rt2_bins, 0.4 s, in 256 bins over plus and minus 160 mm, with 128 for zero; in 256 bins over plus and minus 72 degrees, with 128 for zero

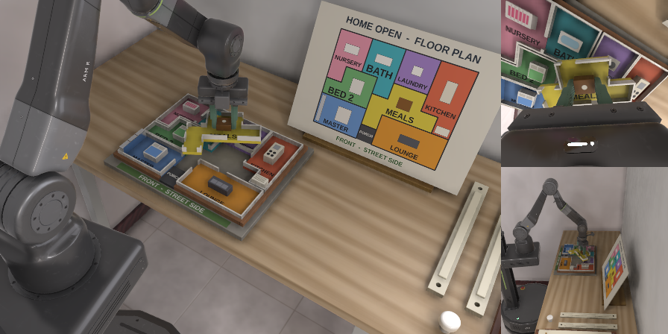R 530 -126 87, 0 1 -100, 36 -93 -1, 35. Base. Camera -255 -518 842, 64 26 -72, 39 -92 2

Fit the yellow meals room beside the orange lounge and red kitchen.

0 96 109 125 128 128 84 187 128 128 128
